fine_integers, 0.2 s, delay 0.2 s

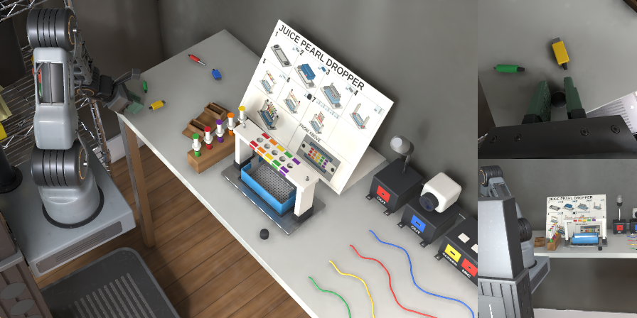R 369 254 24, 64 -12 -76, -18 -98 1, 23. Base. Camera -122 -1059 1471, 34 52 -78, 84 -55 0
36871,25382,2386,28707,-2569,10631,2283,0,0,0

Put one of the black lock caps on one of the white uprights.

36920,25194,4174,28722,-2558,10621,0,0,0,-2
